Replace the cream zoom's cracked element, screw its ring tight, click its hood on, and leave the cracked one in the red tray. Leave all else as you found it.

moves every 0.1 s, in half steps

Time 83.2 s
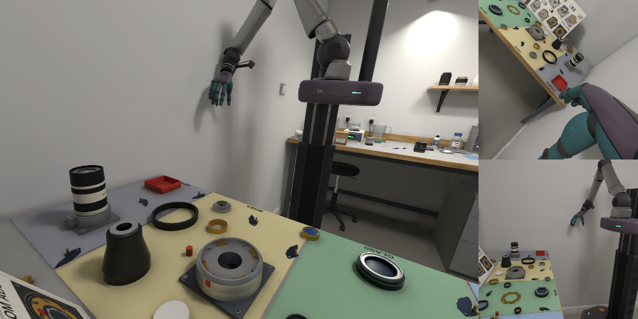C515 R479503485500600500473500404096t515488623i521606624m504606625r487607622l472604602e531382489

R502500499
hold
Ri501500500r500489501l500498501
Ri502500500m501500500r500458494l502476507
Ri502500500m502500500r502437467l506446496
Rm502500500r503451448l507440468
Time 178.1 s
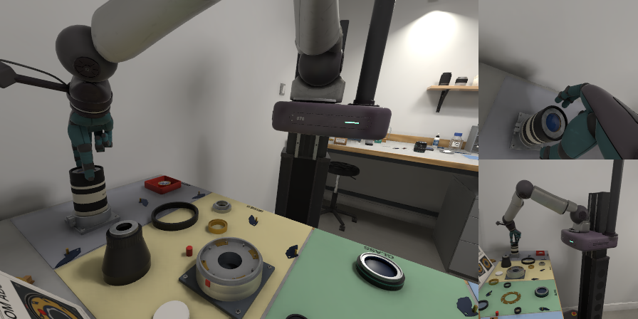C515 R420538353500600500436500577087t515496624i525598625m506598626r490542559l478541553e515439333

R546398520t500491499i499507500m500508500r500499504l500500503
R568400531t500499500i500503500r500500504l500500503
R587410537r500500502l500500503
R594422541i500501500r500500502l500500502
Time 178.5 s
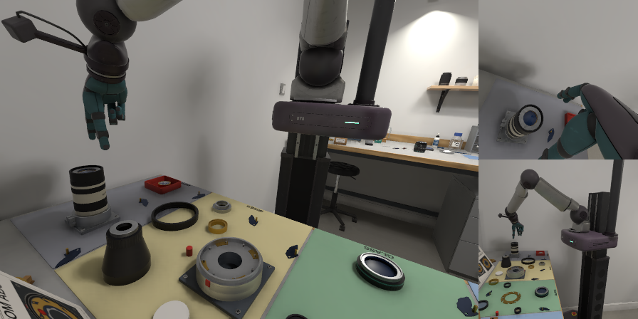C515 R428522357500600500436500577096t515487623i524605624m506606626r490541564l478540557e525426336

R593442539r500500502
R581462535r500500502l501500501
R556480523r500499501
Rr500499501
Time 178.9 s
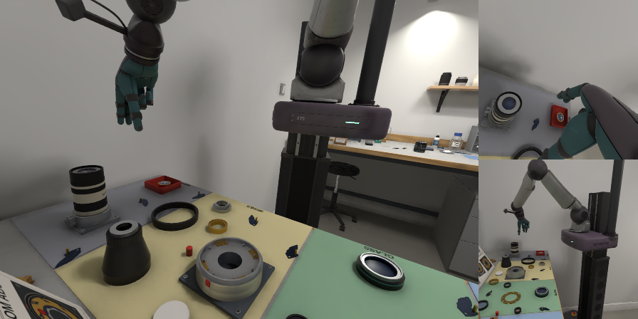C515 R441515362500600500436500577096t515488623i524604625m506606626r490541566l479540559e536417340

R512496508l500499501
hold
hold
R501500502
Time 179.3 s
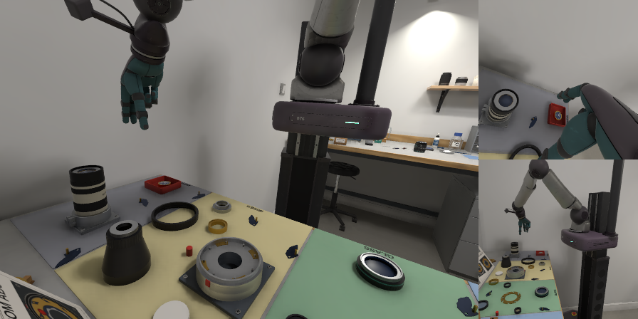C515 R442515363500600500436500577096t515488623i524604625m506606626r490540566l478539560e537416340

hold
hold
R499500502
R498500501
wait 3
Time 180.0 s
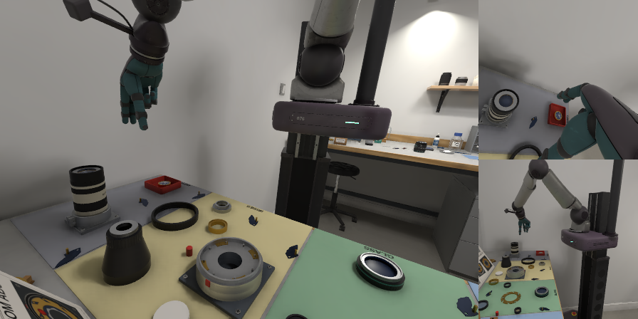C515 R442515363500600500436500577096t515488623i524604625m506606626r490540566l478539560e537416340

hold
hold
hold
hold
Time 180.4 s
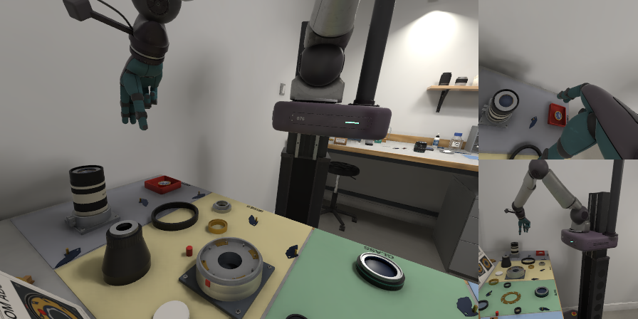C515 R442515363500600500436500577096t515488623i524604625m506606626r490540566l478539560e537416340

hold
hold
hold
hold
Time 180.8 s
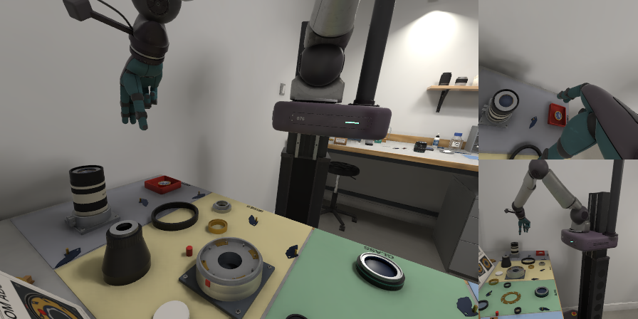C515 R442515363500600500436500577096t515488623i524604625m506606626r490540566l478539560e537416340

done
